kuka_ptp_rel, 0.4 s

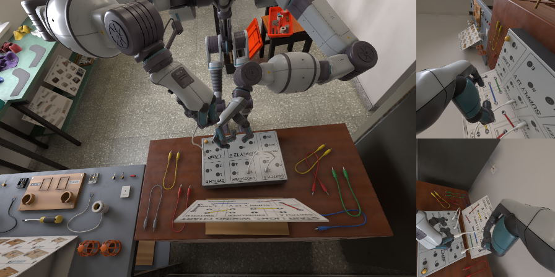R joints 136 48 -95 105 93 -60 12, 741 -106 384, 10 -6 -99, 69 73 3, 0, tips 24 49 134, 28 65 136, 9 56 78. L joints 82 36 -69 125 17 -68 -12, 710 -13 164, 81 25 -54, -26 96 5, 28, tips 24 -25 133, 25 -92 135, 9 -54 93. Torso joints 463. Base. Camera 1030 -27 799, -49 -12 -86, 3 99 -16

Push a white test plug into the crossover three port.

R: PTP_REL {A1 -4.36, A2 -4.46, A3 0.49, A4 -2.18, A5 0.72, A6 2.39, A7 1.05}
R: SET_index({index_x -0.9, index_y -0.7, index_z -0.8})
L: PTP_REL {A1 -0.15, A2 -0.04, A3 -0.08, A4 -0.39, A5 -0.15, A6 0.28, A7 -0.09}
L: GRIP(28.1)
